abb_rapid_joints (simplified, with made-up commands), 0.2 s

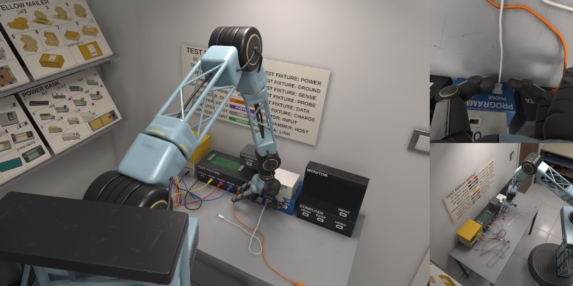R joints 20 59 -8 103 52 11 -148, 672 -300 40, 18 -5 -98, 28 96 0, 22, tips 0 -24 158, 30 125 157, 0 22 160, -30 124 157. Torso joints 677. Base. Camera -403 -237 975, 85 12 -52, 15 -99 2
MoveAbsJ [20.2,59.4,-8.5,103.3,52.0,11.4,-148.3], v10, fine, tool0;
g_MoveTo 22.3;
Set_thumb [0.0,-24.0,158.1];
Set_index [30.3,124.5,157.2];
Set_middle [0.0,21.6,160.1];
Set_ring [-30.3,124.4,157.2];
Set_torso [677.1];
Set_base [0.0,0.0,0.0];

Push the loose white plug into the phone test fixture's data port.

MoveAbsJ [18.7,56.3,-10.3,104.9,49.9,13.8,-147.4], v150, fine, tool0;
g_MoveTo 22.1;
Set_thumb [0.0,-24.3,158.2];
Set_index [30.3,124.4,157.3];
Set_middle [0.0,22.2,159.9];
Set_ring [-30.3,124.3,157.3];
